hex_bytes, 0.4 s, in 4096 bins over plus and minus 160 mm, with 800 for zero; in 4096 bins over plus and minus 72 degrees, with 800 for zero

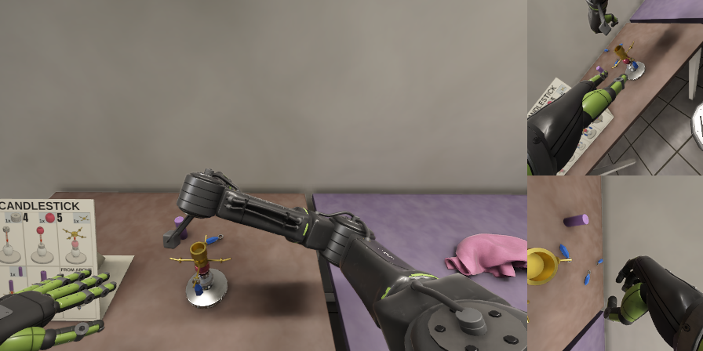R -83 430 476, 49 78 39, -63 0 78, 16, tips 17 25 106, 17 69 108, 6 43 74, -10 40 66, -21 39 59. L -301 416 149, 0 100 1, -32 1 -95, 47, tips 69 -88 87, 34 -144 96, 6 -155 100, -23 -148 93, -49 -123 83. Base. Camera 623, 0 58 82, 100 0 0

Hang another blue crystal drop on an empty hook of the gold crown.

7DD8EA9DA8E18E2951D50800800800800800800800800800800800800800800800800800800800800800824800800800800800800800800800800800800800800800800800800
